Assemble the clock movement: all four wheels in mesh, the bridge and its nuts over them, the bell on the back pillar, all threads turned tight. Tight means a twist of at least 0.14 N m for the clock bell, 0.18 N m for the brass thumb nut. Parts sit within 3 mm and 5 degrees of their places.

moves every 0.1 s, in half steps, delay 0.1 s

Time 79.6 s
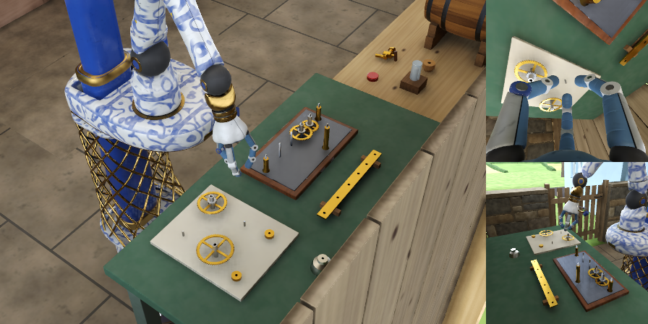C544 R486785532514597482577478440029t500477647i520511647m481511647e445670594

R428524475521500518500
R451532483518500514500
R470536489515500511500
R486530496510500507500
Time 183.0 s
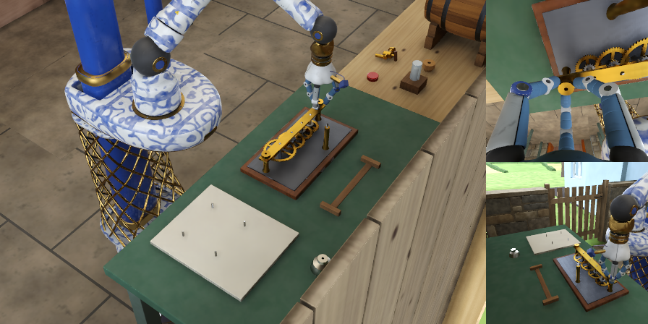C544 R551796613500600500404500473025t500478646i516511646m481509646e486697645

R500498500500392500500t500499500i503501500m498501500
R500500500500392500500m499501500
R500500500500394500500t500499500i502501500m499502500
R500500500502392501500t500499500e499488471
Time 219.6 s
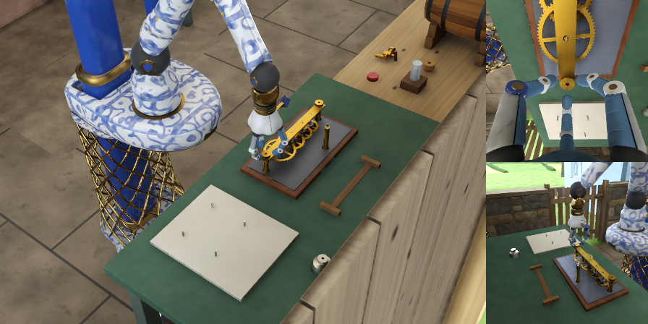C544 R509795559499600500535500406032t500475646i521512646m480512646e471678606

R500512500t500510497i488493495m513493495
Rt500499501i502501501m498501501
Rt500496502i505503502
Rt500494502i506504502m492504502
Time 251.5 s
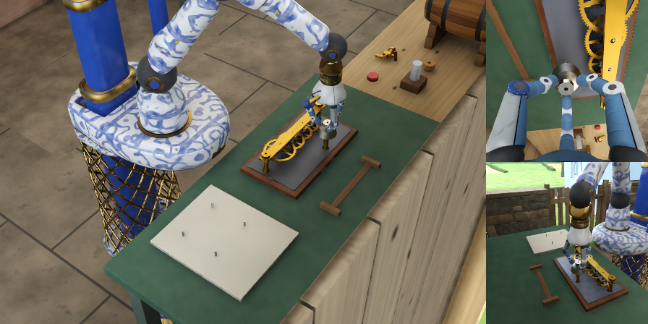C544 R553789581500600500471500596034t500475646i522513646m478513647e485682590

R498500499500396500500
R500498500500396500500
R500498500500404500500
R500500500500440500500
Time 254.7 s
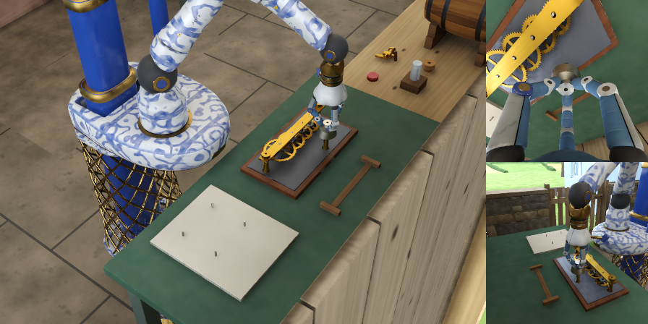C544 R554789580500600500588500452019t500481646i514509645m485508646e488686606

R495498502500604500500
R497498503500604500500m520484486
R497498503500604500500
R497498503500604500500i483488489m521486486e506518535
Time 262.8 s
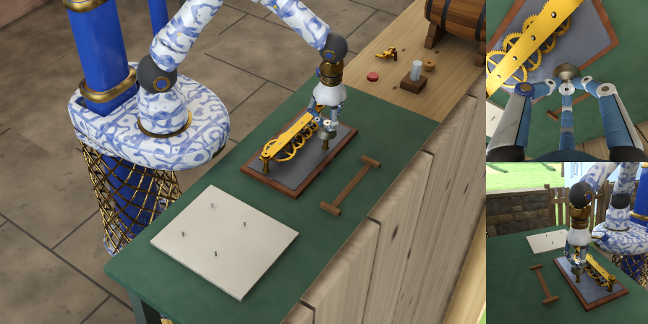C544 R553789580500600500588500452019t500482647i515510647m485509646e488686606

R499500502500604500500t500517491i479485486e507514534
R499500502500604500500
R499500502500604500500
R499500502500606500500
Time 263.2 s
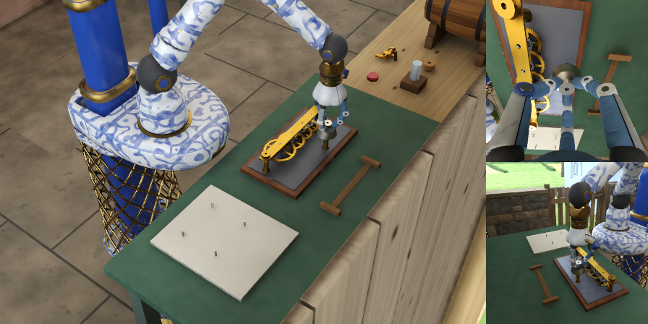C544 R553789581500600500528500404019t500482646i515509647m485509646e489689613

R498500504500606500500e508518536
R498500504500606500500
R499500502499604502500
R499500502500604500500
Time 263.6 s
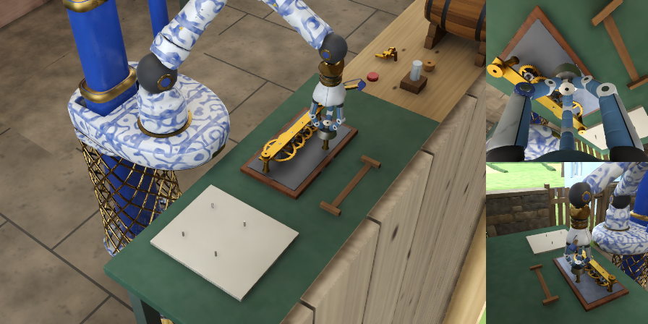C544 R553789581500600500451500413019t500482646i515509647m486509646e491693620

R499500502500606500500
R499500502500606500500e509528534
R499500502500606500500m520486487
R499500502500604500500
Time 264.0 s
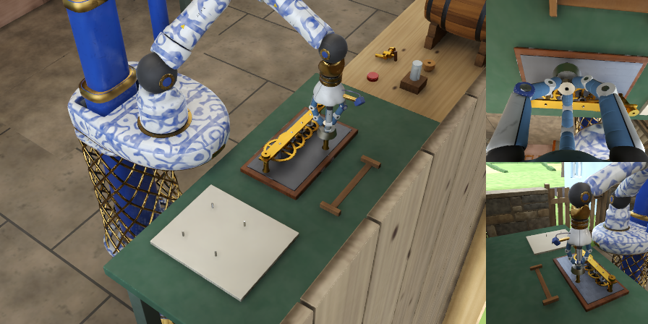C544 R553789581500600500406500465019t500482646i516509647m486509646e492696625

R499500502500598500500
R500500500500562500500
hold
Rt500515493i480489488m516488489
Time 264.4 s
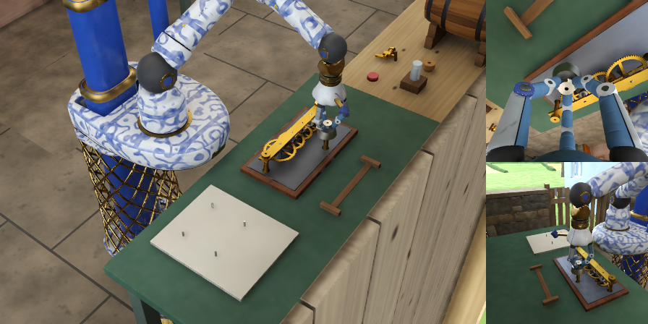C544 R553789581500600500402500521019t500481646i516508647m486509646e494701630

Rt500513495i484490491m513490492
Rt500510496i487492493m510492494
R500498500500496500500t500504498i496497498m504497498
R500498500500490500500t500500499i501500500m500501500
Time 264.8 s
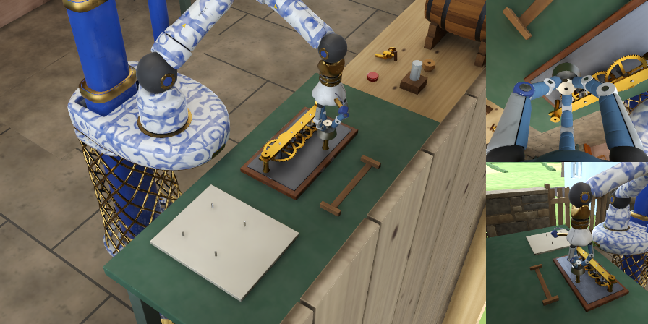C544 R553789581500600500402500519020t500480647i516509647m485508647e494701630

R500500500500472500500t500499500i501500500m500501500e499498497
R500500500500450500500t500499500i502500500m499501500
R500500500500424500500t500498500i502500500m499501500
R500500500500406500500t500495499i506503499m494504499
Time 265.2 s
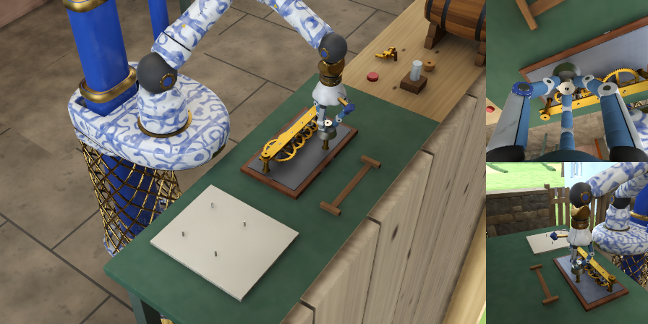C544 R553789581500600500402500483025t500478647i518510648m484510647e493699627

R500498500500398500500t500495500
R500498500500396500500t500498500i503502499m495503500e494478473
R499498497500396500500i501501500
R501500498500394500500
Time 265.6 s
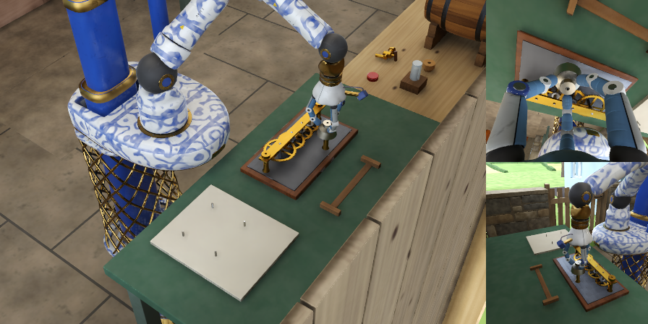C544 R553789581500600500435500424035t500474647i523513646m478513646e491694623

R500500500500396500500
R500498500500396500500
R500498500500396500500e494486473
R500500500502398501500
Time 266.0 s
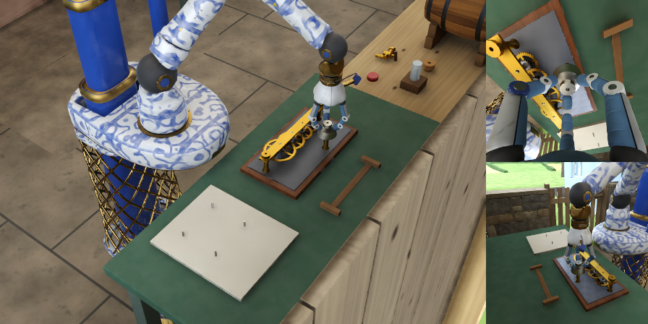C544 R553789581500600500508500400035t500475647i523513647m478513646e490689616

R500500500500396500500
R501498498500396500500
R498498499500396500500
R500500500500396500500e495490476
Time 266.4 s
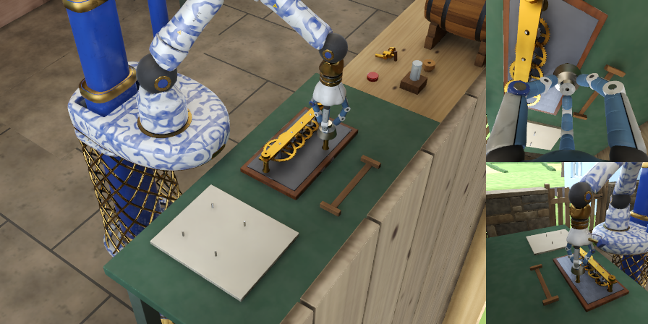C544 R553789581500600500582500443035t500475647i523513647m478513646e488686607

R500500500500396500500
R499500502500394500500
R498500499500396500500
R500500500500396500500
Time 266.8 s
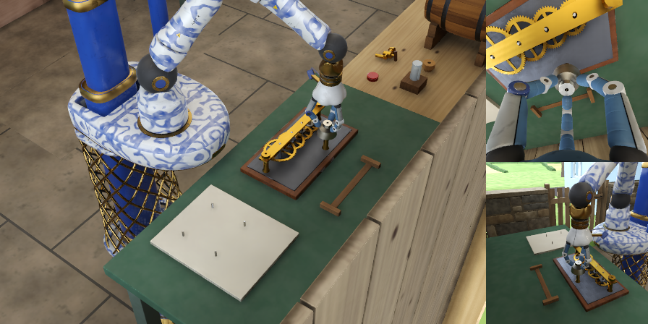C544 R553789581500600500598500518035t500475647i523513647m478513646e487684601

R500498500500396500500e496496479
R500498500500396500500
R497500501500396500500
R498500499500396500500
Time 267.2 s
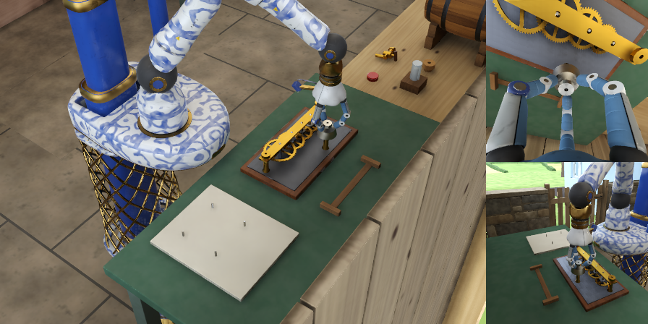C544 R553789581500600500564500577035t500475647i523513647m478513646e486683598

R500500500500396500500
R500500500500396500500
R498500499500396500500e497498481
R498500499500396500500
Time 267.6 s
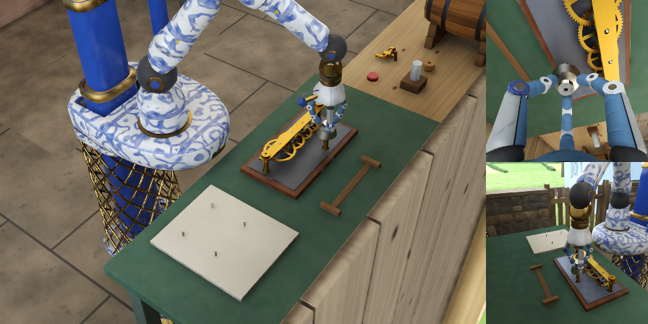C544 R553789580500600500481500598035t500475647i523513647m478513646e485682591

R499500502500396500500
R500500500500396500500
R500498500498396499500
R500498500500402500500
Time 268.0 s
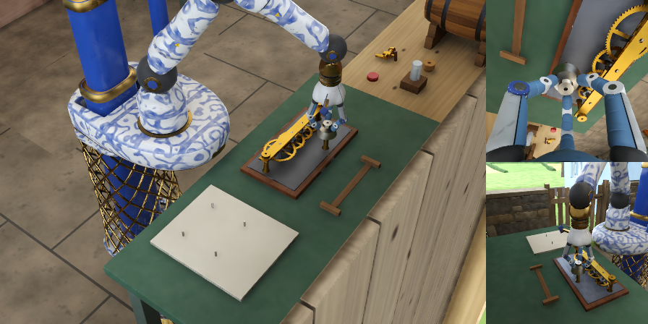C544 R553789581500600500417500555035t500475647i523513647m478513646e484682585

R500500500500440500500
R500500500501478498500
hold
hold
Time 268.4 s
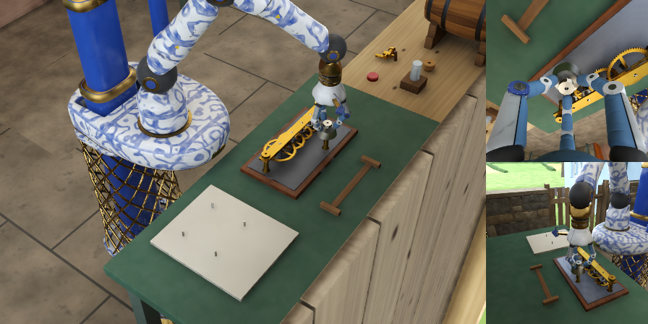C544 R553789581500600500405500530035t500475647i523513647m478513646e484682583

R501500498500502500500t500503500i497499500m502499500
R500500500500504500500t500505500i496498500m504497500
R498500499t500505500i496497500
R498500499500504500500t500505500i496497500m504497500
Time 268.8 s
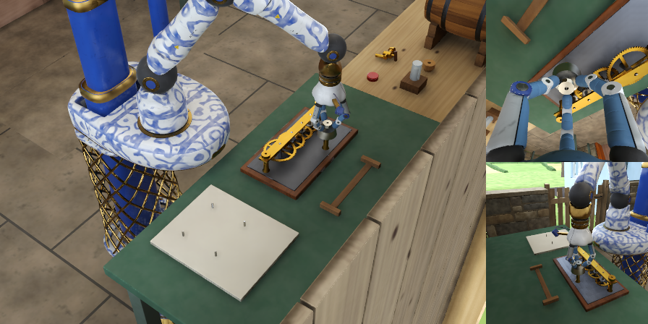C544 R553789581501600500405500532028t500478647i519511647m481511647e484682583

R500500500500506500500t500500499i496497500m504498500
R500500500499512502500t500500499i495498500m504498500
R498500499499528502500i499500500m504498500e503500514
R500500500500546500500t500501500i498499499m501499499
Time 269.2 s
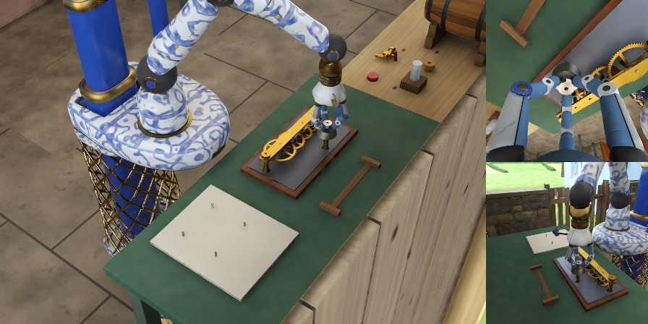C544 R553789580500600500410500543023t500478646i516509647m484509647e484682585

R500500500500568500500t500511496i487492493m513492493
R500500500500588500500t500521490i475486484m523486484
R500500500500602500500t500526485i469483476m530481476
R498500499500606500500i470484477
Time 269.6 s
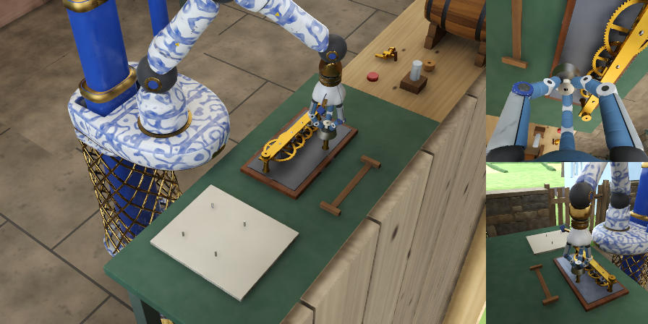C544 R553789581500600500452500588019t500481646i514507646m486509646e485682589

R498498499500610500500m529482477e502502529
R498498499500610500500i471484478
R498498499500610500500t500524487m529481477
R498498499500608500500
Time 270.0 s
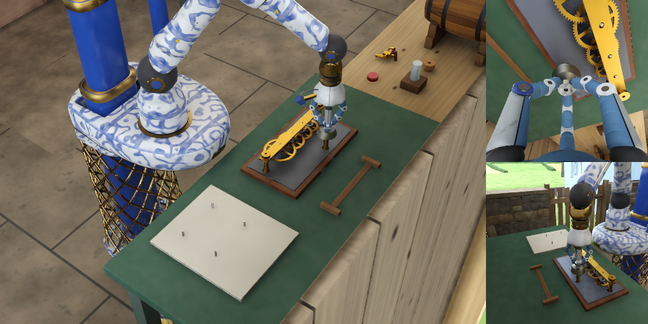C544 R553789581500600500532500595018t500481645i514508646m486509646e486683594

R498498499500610500500
R498498499502610501500e506506531
R498498499502610501500
R498498499499612502500
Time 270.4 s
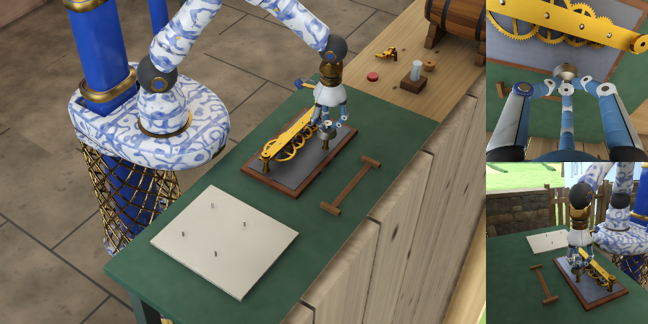C544 R553789581500600500591500541018t500482645i514508646m486509646e487684600

R498498499499612502500
R498498499500606500500
R496498500500586500500
R496498500500568500500
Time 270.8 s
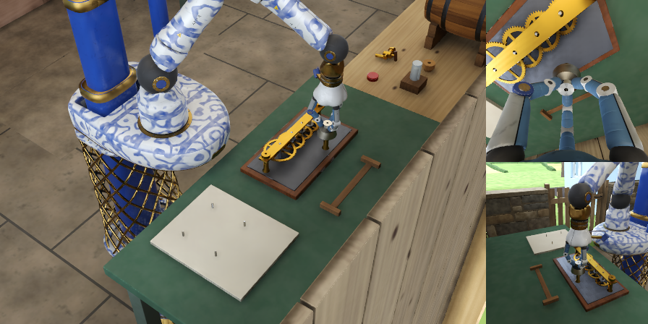C544 R554789581500600500594500466018t500482645i514508646m486509646e488686605

R497498501500558500500e502506520
R497498501500556500500
R497498501500554500500
R497498501500552500500
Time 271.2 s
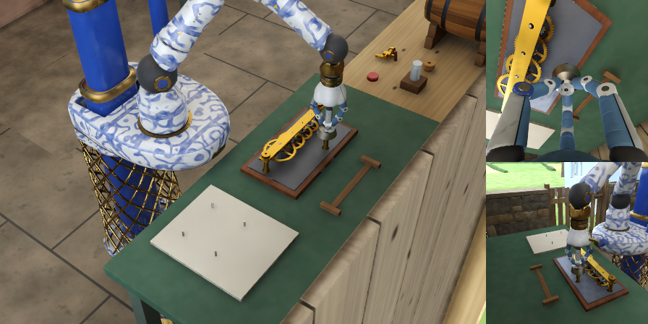C544 R554789580500600500571500430018t500482645i514508646m486509646e489687609

R497498501500546500500
R497498503500536500500
R497498503500532500500t500523487m528480477
R497498503502532501500
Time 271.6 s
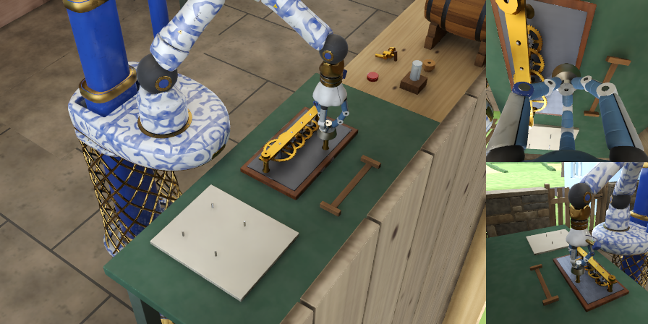C544 R553789580500600500550500413018t500482645i514508646m486509646e489688611

R497498503502532501500
R497498503500532500500e502506516
R497498503500532500500
R498498504500532500500
